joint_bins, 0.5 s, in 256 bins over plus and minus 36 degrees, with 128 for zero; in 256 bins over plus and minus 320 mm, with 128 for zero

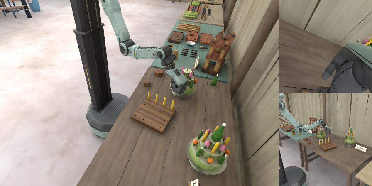R joints 19 27 85 3 -75 -4, 723 -190 186, 0 1 -100, 97 -26 0, 8, tips 20 37 148, 21 77 150, 8 52 88, -13 49 78. Torso joints 713. Base. Camera 864 -994 847, -34 67 -66, 88 47 2

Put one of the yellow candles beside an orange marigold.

130 126 115 115 141 148 25 128 128 128 128 128 128 128 128 128 128 128 128 128 128 128 128
